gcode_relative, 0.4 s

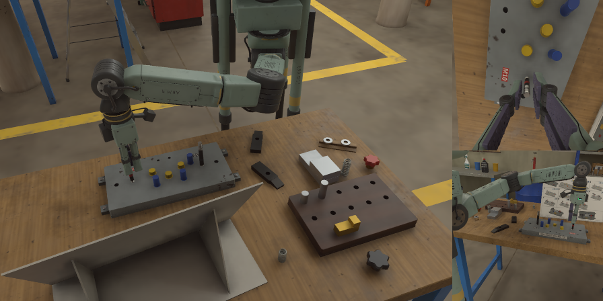R 633 -411 91, 0 0 -100, 90 44 0, 17. Base. Camera 1359 -198 731, -76 3 -65, 6 100 -2

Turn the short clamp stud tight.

G91 G1 X-3.3 Y-3.6 Z0.4 A0.0 B-0.2 C47.7 S17.4
